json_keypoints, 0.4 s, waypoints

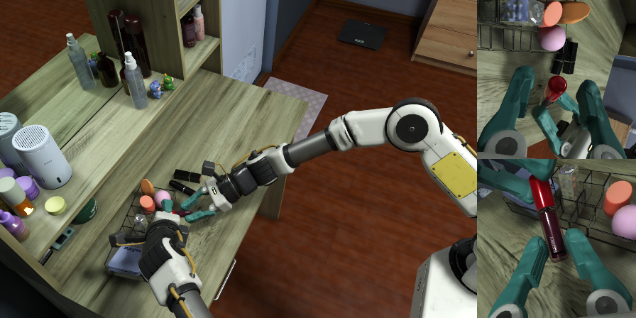R 662 -60 72, 63 67 -39, 74 -67 4, 16. L 692 -9 107, 49 -64 -60, 2 -68 74, 40. Camera 389 295 815, 25 -57 -78, -91 -42 1
{"right": {"points": [586.6, -140.8, 118.2, 648.6, -47.7, 71.0, 675.6, -72.0, 72.5]}, "left": {"points": [633.7, 67.2, 178.7, 692.6, -29.6, 129.0, 691.5, 11.3, 84.7]}}

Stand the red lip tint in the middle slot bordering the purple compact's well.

{"right": {"points": [586.5, -140.6, 118.2, 650.1, -49.0, 71.2, 673.9, -70.4, 72.5]}, "left": {"points": [628.8, 61.1, 172.7, 687.6, -27.0, 113.9, 686.8, -4.0, 88.5]}}
